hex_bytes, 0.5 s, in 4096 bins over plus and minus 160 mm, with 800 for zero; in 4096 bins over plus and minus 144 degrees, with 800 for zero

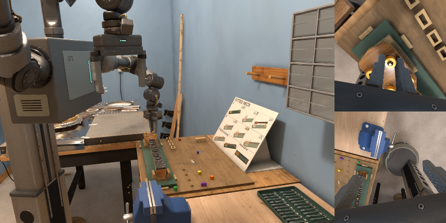R -118 74 617, 0 100 0, -78 0 -62, 110. L -98 435 1348, 0 100 0, 74 0 -67, 19. Base. Camera 1417, -1 23 97, 100 4 0

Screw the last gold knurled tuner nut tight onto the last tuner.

8008008008008008000007FF8018047FF805B55FFF800800800
